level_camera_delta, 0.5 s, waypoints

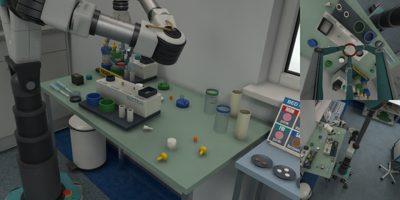R -107 387 1165, 0 100 0, -85 0 53, 39, tips 0 -25 199, 21 13 199, -25 12 199. Base. Camera 1394, 1 44 90, 100 -3 0

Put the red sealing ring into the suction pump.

R457501536501485500486t500504499i495496499m506498499 B500501500
